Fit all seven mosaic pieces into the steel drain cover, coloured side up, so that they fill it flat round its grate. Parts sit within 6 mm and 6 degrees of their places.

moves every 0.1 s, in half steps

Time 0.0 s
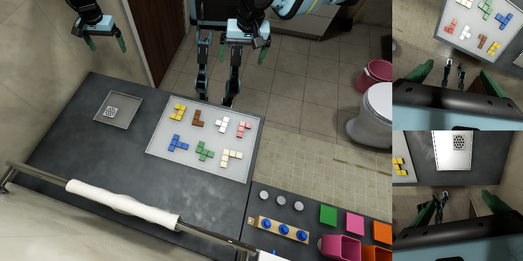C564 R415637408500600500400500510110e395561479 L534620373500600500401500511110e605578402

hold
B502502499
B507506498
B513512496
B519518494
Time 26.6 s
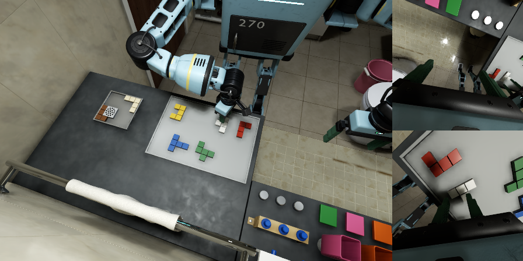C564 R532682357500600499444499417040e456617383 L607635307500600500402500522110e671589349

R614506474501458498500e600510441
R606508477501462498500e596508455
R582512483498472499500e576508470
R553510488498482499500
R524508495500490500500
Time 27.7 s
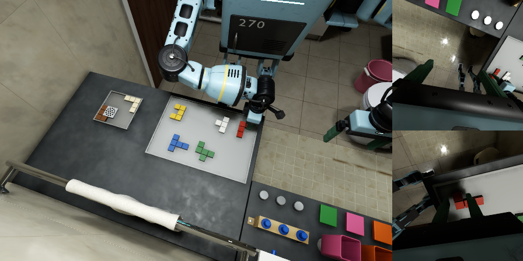C564 R554687352501600499469499405040e480620372 L607635307500600500402500522110e671589350

R500524500
R501520498
R501514498
hold
hold
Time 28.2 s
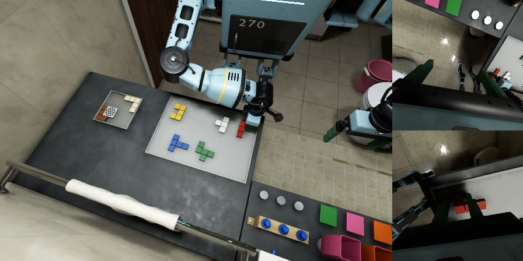C564 R554691351501600499469499405040e481622373 L607635307500600500402500522110e671589350

hold
R500500500500500500472
hold
hold
hold
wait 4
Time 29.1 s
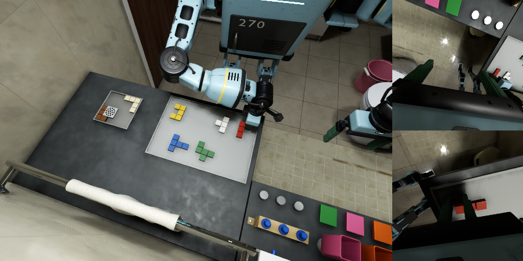C564 R554691351501600499469499405024e481622373 L607635307500600500402500522110e671589350

R500480500
R496464500
R479468502500512500500
R458480501500528500500
R425486502500546500500e433490523
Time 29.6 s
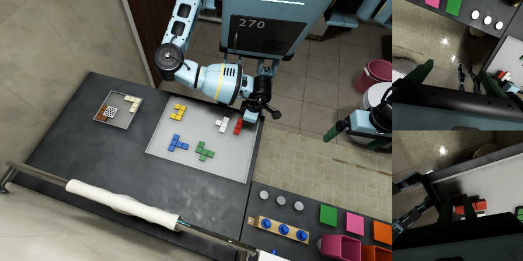C564 R551685352501600499463499407024e476620374 L607635307500600500402500522110e671589350

R398488503500562500500e411490538
R387492505500572500500e405494552
R383492503500576500500e405494561
R380494504500576500500e411494568
R378496505500576500500e419492571
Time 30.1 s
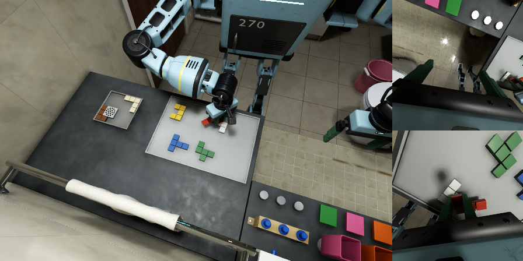C564 R519683353500600498411499454024e451618388 L607635307500600500402500522110e671589350

R378494503500576500500e426488574
R380496504500576500500e435488574
R380498504500576500500e443486575
R380498504500576500500e450486574
R380498504500576500500e458484571
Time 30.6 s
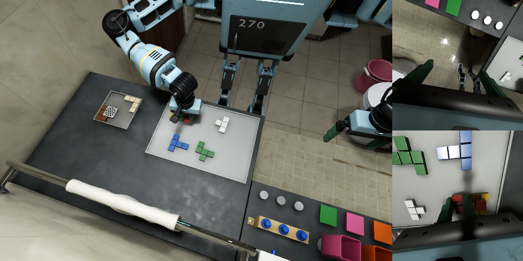C564 R485681354499600498403500526024e433614410 L607634307500600500402500522110e671589349

R379500506502578501500e467484566
R380500504500576500500e473484560
R380502504500574500500e478486556
R380502504500576500500e482488547
R380500504500578500500e487488540
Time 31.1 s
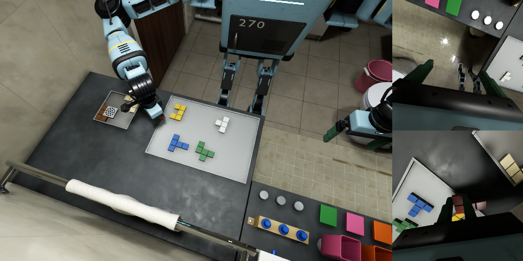C564 R455682355499600499440500580024e426610426 L607635307500600500402500522110e671589349

R382504505500576500500e491492531
R383504503500574500500e494492519
R385508504500572500500
R391506505499568502500
R417510505500552500500
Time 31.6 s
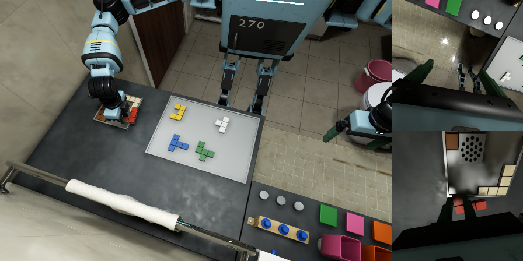C564 R420683357500600500514500599024e424609431 L607635307500600500402500522110e671589349

R446512503500536500500
R476512500499518502500
R494512499
hold
hold
